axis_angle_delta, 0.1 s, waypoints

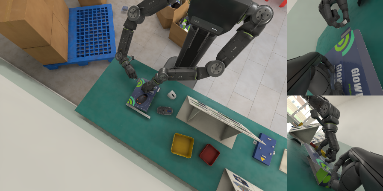R 532 -261 832, 34 62 -71, 34 62 70, 0, tips 15 33 90, 17 41 91, 5 38 53, -9 36 47, -18 35 43. L 569 -140 824, 29 17 -94, -55 83 -2, 14, tips 14 -20 90, 14 -57 91, 6 -37 62, -8 -34 55, -18 -33 50. Base. Camera 868 11 1776, -26 -16 -95, -51 86 -1

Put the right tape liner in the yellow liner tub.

right position: 0.1 -0.4 2.1; rotation: 0.51 0.86 0.03 0.2; gripper: 0.0; thumb: 0.1 0.8 -0.4; index: 0.1 -0.7 -0.5; middle: 0.0 0.0 0.0; ring: 0.0 0.0 0.0; little: 0.1 -0.1 0.1
left position: 0.0 0.3 -1.0; rotation: 0.98 0.16 0.11 0.8; gripper: 1.9; thumb: 0.0 0.0 0.0; index: -0.1 -0.8 0.5; middle: 0.0 0.0 0.0; ring: 0.0 0.0 0.0; little: 0.0 0.0 -0.1
base: 0.0 0.0 0.0
